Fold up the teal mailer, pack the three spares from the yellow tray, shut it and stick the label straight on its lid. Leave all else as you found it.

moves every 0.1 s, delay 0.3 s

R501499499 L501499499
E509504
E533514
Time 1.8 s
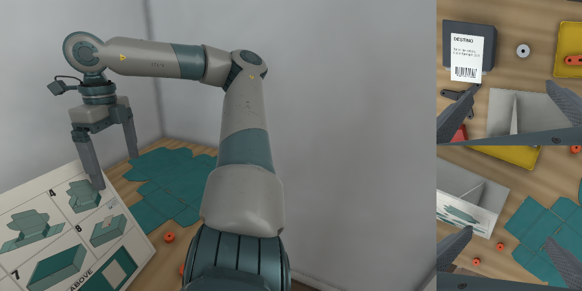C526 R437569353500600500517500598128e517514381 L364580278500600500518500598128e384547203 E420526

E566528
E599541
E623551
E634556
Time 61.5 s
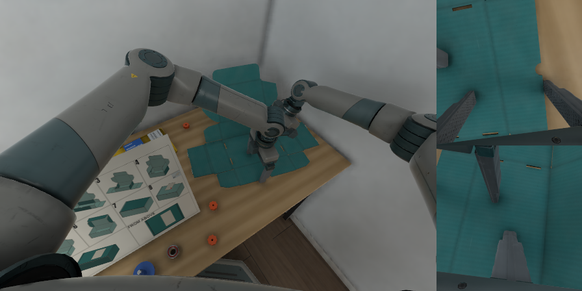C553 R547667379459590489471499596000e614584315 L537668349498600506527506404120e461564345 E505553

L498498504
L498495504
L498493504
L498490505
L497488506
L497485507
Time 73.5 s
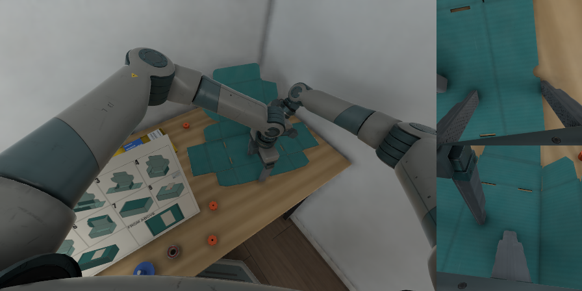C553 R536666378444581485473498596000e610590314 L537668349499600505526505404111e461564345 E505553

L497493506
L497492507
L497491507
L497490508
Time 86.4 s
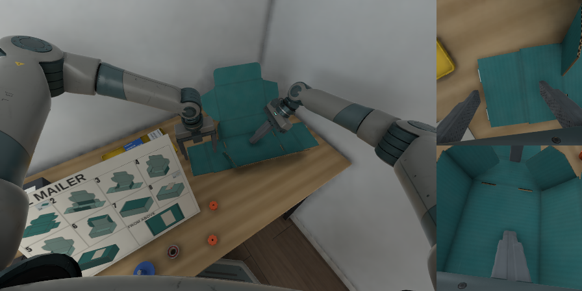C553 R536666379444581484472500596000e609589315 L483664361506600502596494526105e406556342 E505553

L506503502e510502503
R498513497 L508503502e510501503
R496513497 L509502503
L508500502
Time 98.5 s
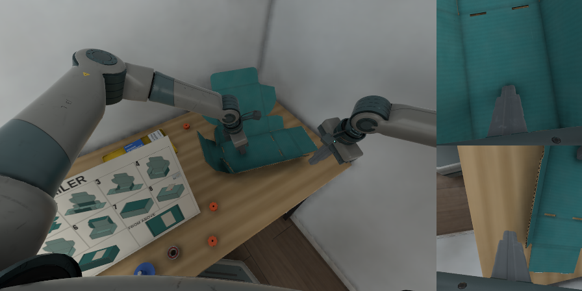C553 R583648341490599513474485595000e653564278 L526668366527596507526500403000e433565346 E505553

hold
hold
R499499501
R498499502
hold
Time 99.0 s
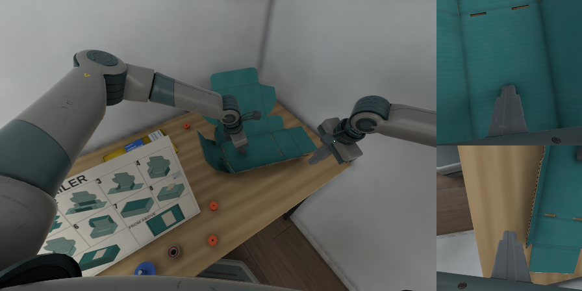C553 R583648342490599513474485595000e653564279 L526668367528596508526500403000e433565347 E505553

hold
hold
hold
R500518505505500502500 L496509498
R501537511510500504500 L494509496
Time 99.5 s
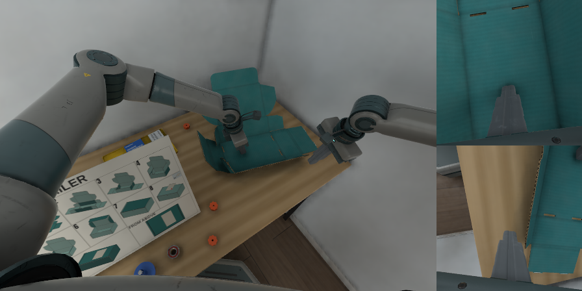C553 R583648342490599513474485595000e652564279 L526668367527596508526500403000e433565347 E505553

R501553513514500505500 L492509495
R499554517515500505500 L491509494
R494539527512499504500
R490520538506499504500 L493509495
R489504542501499504500e484504527
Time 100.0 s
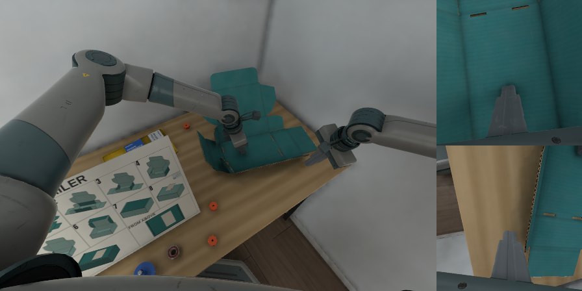C553 R583658345487597521475476594000e653569276 L526668367528596508526501403000e432565346 E505553

R489498537497499504500e484499528 L495510497
R487497532492498504500e479498534
R481497528487498503500e472499541
R473497524481498502500e462500550
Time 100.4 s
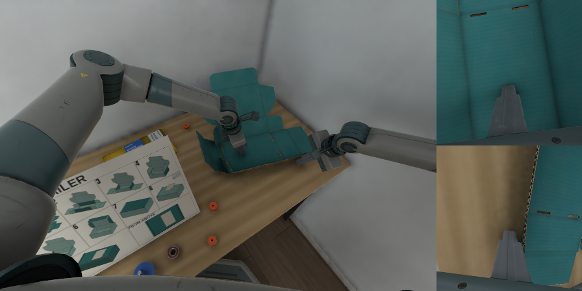C553 R581668357481594529475467591000e648575282 L525668366529595508526501403000e431565346 E505553

R465497518478499500500e454499555
R461498508477499497500
R460498499478500493500
R463498490482500490500
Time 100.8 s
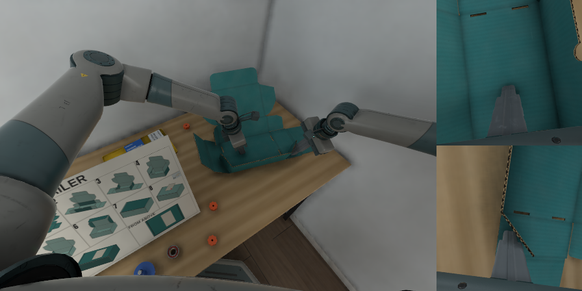C553 R576667366478596516474478594000e641575293 L525668367529595509526501403000e431565347 E505553

R469498485486500489500
R479499487491499491500
R490499495495500496500
R498498515499502502500
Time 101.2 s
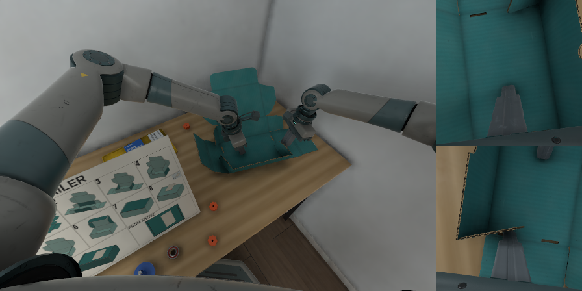C553 R562667366484598489474507596000e622574312 L525668366529595508526501403000e431565346 E505553

R504496532502506506500
R514494537504521503500
R524493532504537496500e506493497
R533492527505550491500e512488495
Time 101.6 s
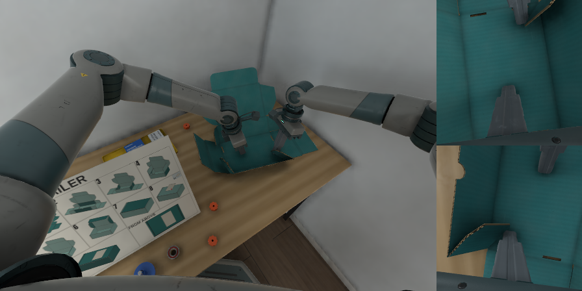C553 R559667366489598483474513596000e618574314 L526668366529595508526501403000e432565346 E505553

R535492527505555490500e510489496
R534494534506556491500e503493500
R530495544507556493500e493496506
R522497554509553495500e481501513
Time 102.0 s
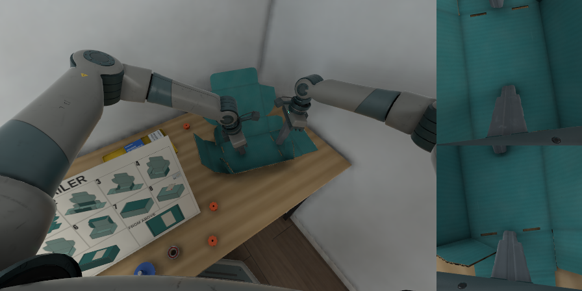C553 R566665377486599492509509599000e619573314 L525668366529595508526501403000e431565346 E505553

R513500560509550497500e468503520
R500503568510544500500
R486505570509538503500
R468507554504527512500
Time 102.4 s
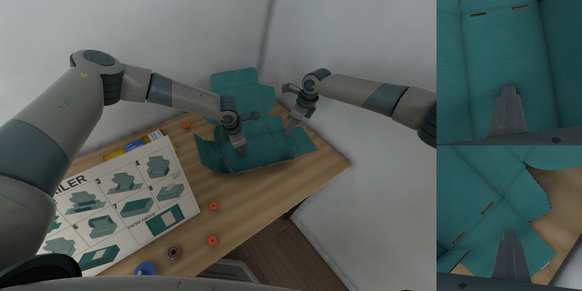C553 R577663391494600506568500573000e619571315 L525668366529595508526501403000e431565346 E505553

R456508530500516520500
R465506501499507520500
R477504479500501515500
R486504464500499509500
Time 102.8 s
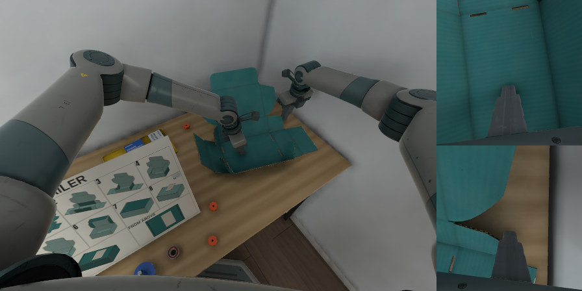C553 R573665414493598516595501532000e599576324 L525668366529595508526501403000e431565346 E505553

R487508456499498506500e540506478
R485511452498497504500e535505479
R483515450499497504500
R479519449
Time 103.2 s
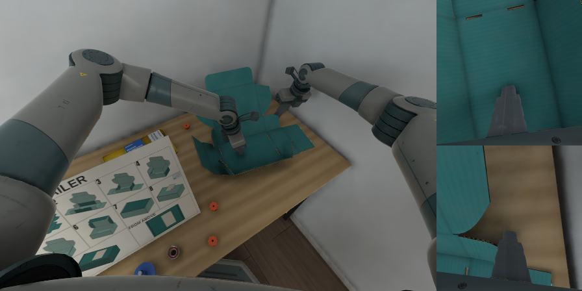C553 R568663412478596519594516528000e609578319 L524668366527596508526500403000e431565346 E505553

R484512455501498503500
R484512458502498501500
R483512463502499500500
R480511474503500498500
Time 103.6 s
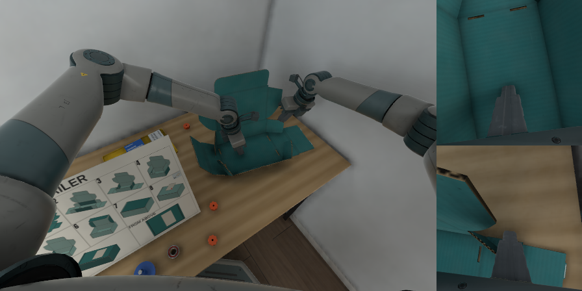C553 R566663400474595519593520530000e619578313 L524668366526596508526501403000e432565347 E505553

R479510482503500497500e501500499
R477502492503501496500e492499507
R477499496502501495500e487498511
R482499498e487499511
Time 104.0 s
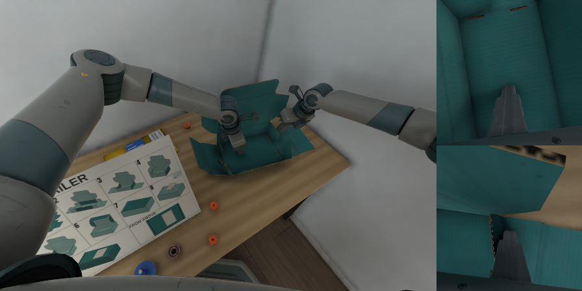C553 R562666387474594521593519530000e627579307 L524668366527596508526500403000e432565347 E505553

R491499498499500498500e492499507
R510498485492499499500
R528495473485499498514
R549489478482500495511
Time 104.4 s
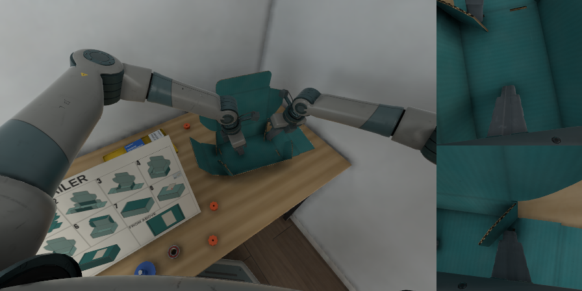C553 R555666385479595524594514530000e624579309 L524668366527596507526500403000e432565347 E505553

R560484493484500492540
R560485506487500490532
R554489511490500489540e490484513
R541496510493500492532
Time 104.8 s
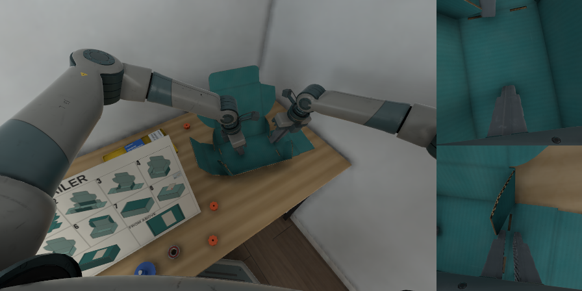C553 R564664379482598510595514528011e627574308 L524668366527596507526500403000e432565347 E505553

R531502509497500495540
R523507507499500497533
R520510506
R513508504
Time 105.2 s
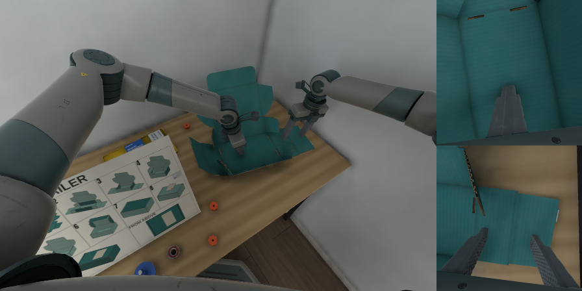C553 R582661382492600499596508527091e626570311 L524668366527596507526500403000e432565347 E505553

R507504502
hold
R501500500
hold
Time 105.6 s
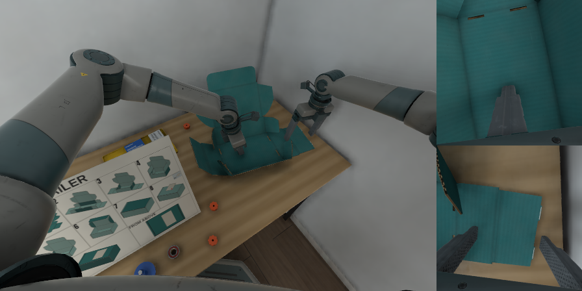C553 R587664383494600498596506527110e625572311 L524668366527596507526500403000e432565347 E505553

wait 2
R497508503500498500495
R494516506500497500500
R493518506500497500500
R494513503
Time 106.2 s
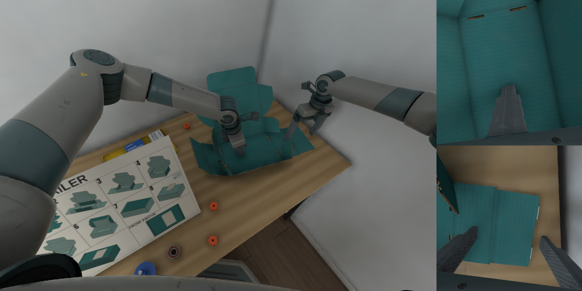C553 R588664384494600498596506527105e625572311 L524668366527596507526500403000e432565347 E505553

R495506500
R494504498
R492504497 L503509500
R490503497
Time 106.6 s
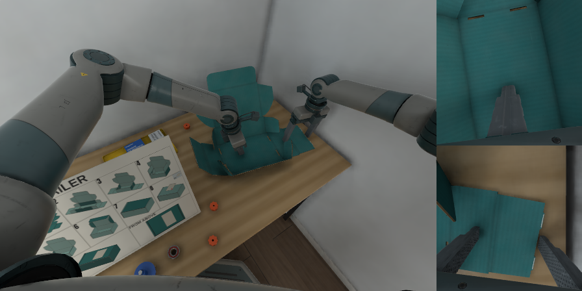C553 R586669385495600498595506529105e622575312 L524668366527596507526500403000e432565347 E505553

R491501497 L504509500
R492499497499499502500
R492497497
R492495497
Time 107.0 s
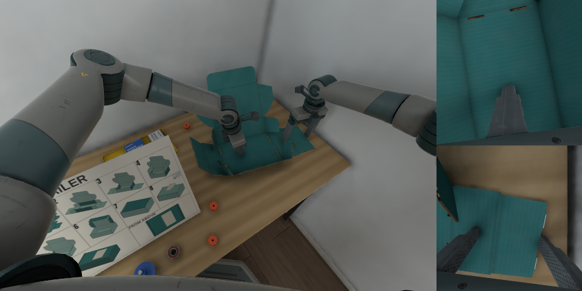C553 R585669385497600499596504529107e621575312 L524668366526596507526500403000e432565347 E505553

R491493498
R491492498
R490492497
R490491497
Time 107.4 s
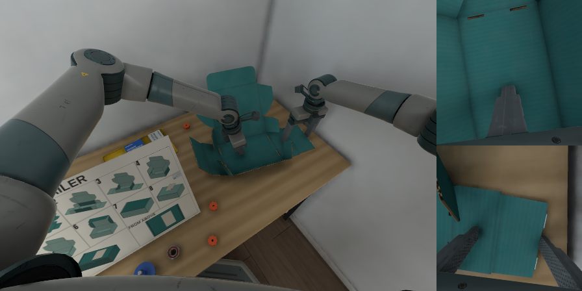C553 R585668385497600499595504530107e622574312 L524668366526596507526500403000e432565346 E505553

R489490497
R488490497
R487489496
R485489496
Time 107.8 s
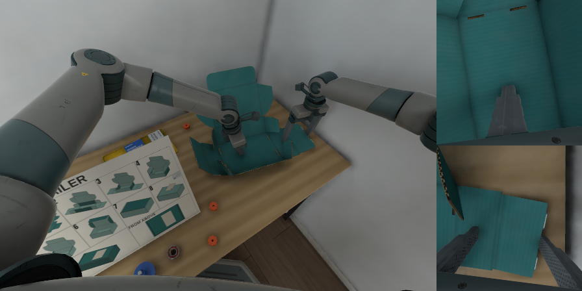C553 R585666385497600499595503530108e622573312 L524668366526596507526500403000e432565347 E505553

R484487495e498493504
R482487495
R482488494
R484493495
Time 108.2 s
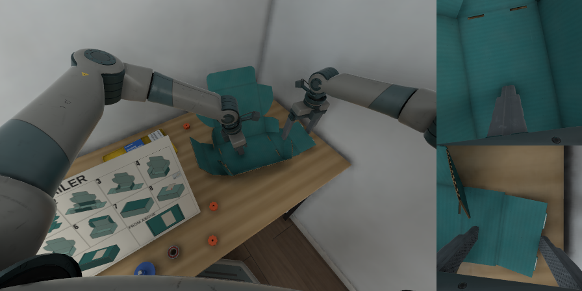C553 R583661384498600499596503529108e623570312 L524668366526596507526500403000e432565347 E505553

R495506499499499503500 L502509499
R507520502 L501509499
R516531505499500502500 L500509499
R516533504499500502494
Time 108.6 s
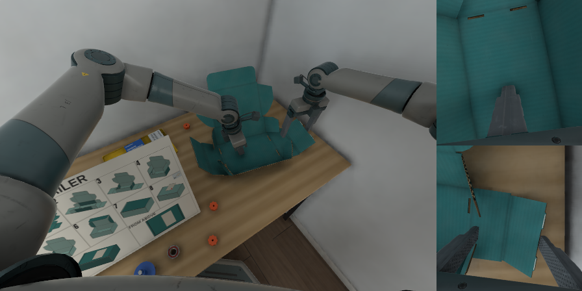C553 R581657384498600499596502530106e623568313 L524668366526596507526500403000e432565347 E505553

R508520502
R497502498500500501500
R490486496
R485477495
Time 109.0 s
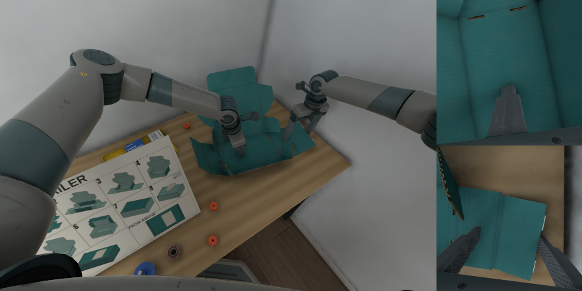C553 R585666385496600499595504530100e622572312 L524668366527596508526500403000e432565346 E505553

R482477494
R481480493499500501484e499489503
R482487493
R483495493499500502471
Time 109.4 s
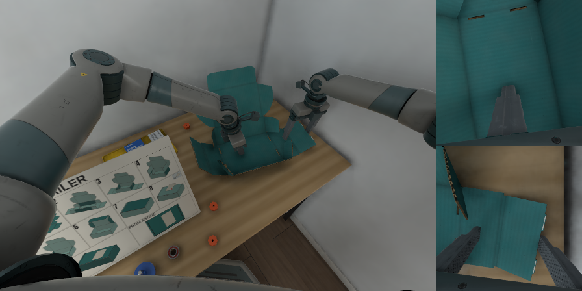C553 R583661384497600500595503530102e623570312 L524668366527596508526500403000e432565346 E505553

R489503496
R496506499500500501475
R503505501500500500500
R508504502
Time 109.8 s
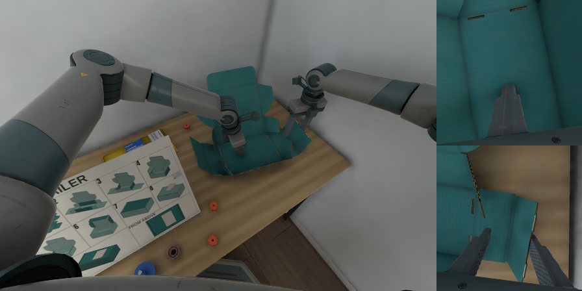C553 R579658383497600499595503530066e623568313 L524668366527596508526500403000e432565347 E505553

R508501502
hold
hold
R500500500500500500473
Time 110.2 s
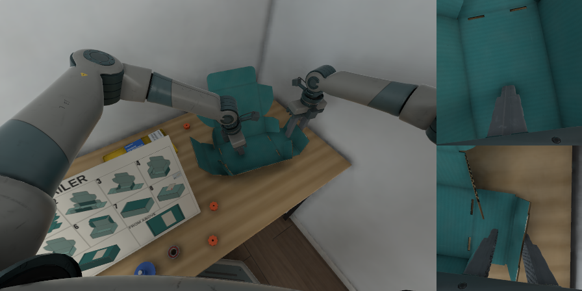C553 R580659383497600499595503530041e623569313 L525668366527596508526500403000e432565346 E505553

hold
hold
hold
R499500500500500499486
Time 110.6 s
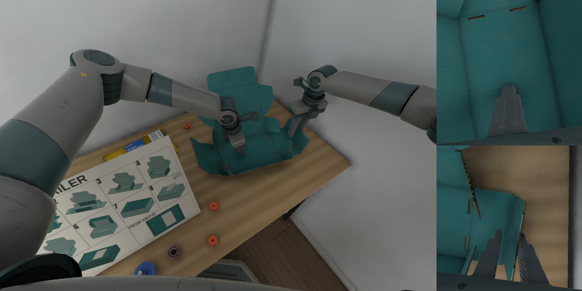C553 R581659383496600499595504530014e623569312 L524668366527596508526500403000e432565346 E505553

hold
hold
hold
R497492499500500499500
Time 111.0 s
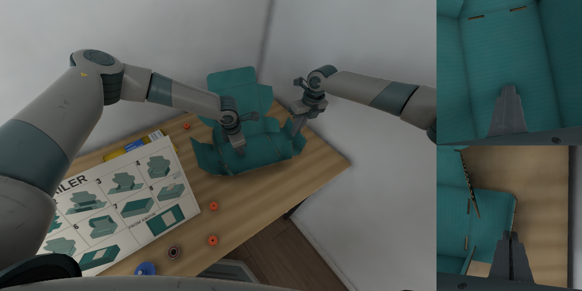C553 R581659384497600499595503530002e623569313 L524668366527596508526500403000e432565347 E505553

R494484498501500497500
R490475497501500495500
R485470495501500495500
R478467493501500495500e493481508
